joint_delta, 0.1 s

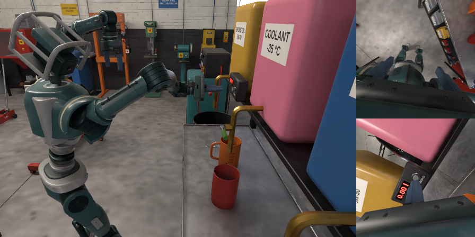R joints -42 140 33 103 -150 84 -15, 600 -414 454, 69 -72 0, -46 -44 -77, 0. L joints 153 10 -99 82 -29 102 -107, 288 -13 542, 0 0 -100, 0 -100 0, 110. Torso joints 485. Camera -202 -979 744, 63 66 -42, 73 -69 0

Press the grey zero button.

R493502497480497484497501
